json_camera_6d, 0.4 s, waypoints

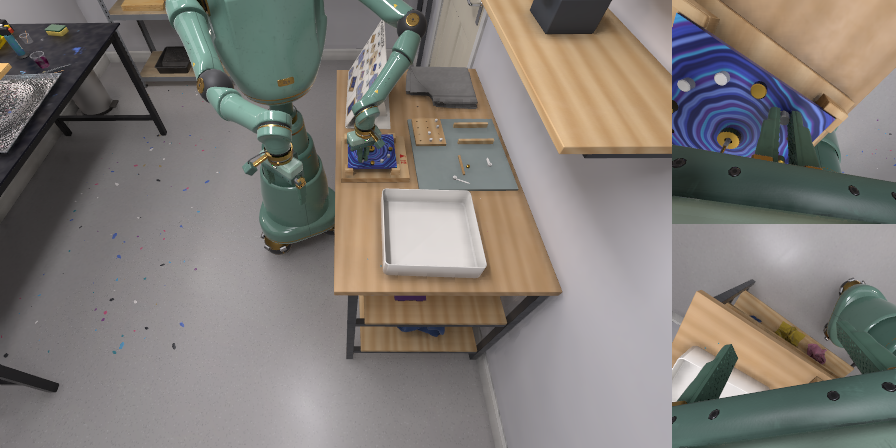R -137 -96 977, 1 58 81, -76 -52 38, 110. L 98 -243 1300, 1 56 83, -93 30 -19, 11. Base. Camera 1797, -2 -58 -82
{"right": {"position": [-0.137, -0.096, 0.977], "rotation": [-0.645, 0.626, -0.439, -0.764, -0.518, 0.384], "gripper": 0.110}, "left": {"position": [0.098, -0.243, 1.300], "rotation": [0.356, 0.769, -0.532, -0.934, 0.301, -0.190], "gripper": 0.011}, "base": [0.000, 0.000, 0.000]}

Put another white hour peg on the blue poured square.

{"right": {"position": [-0.137, -0.096, 0.978], "rotation": [-0.646, 0.625, -0.438, -0.763, -0.520, 0.383], "gripper": 0.110}, "left": {"position": [0.099, -0.238, 1.307], "rotation": [0.357, 0.768, -0.532, -0.934, 0.301, -0.191], "gripper": 0.006}, "base": [0.000, 0.000, 0.000]}
